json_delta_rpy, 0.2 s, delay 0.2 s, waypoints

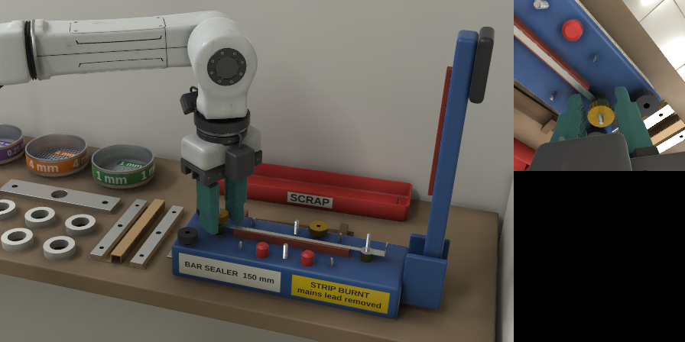R 768 -296 78, 0 0 -100, -73 68 0, 32. Camera -92 -416 618, 88 8 -48, 10 -99 3

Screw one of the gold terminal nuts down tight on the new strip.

{"arm": {"position": {"x": 3.0, "y": -2.4, "z": -0.3}, "rotation": {"roll": 0.0, "pitch": 0.0, "yaw": 29.6}, "grip": 0.32}}
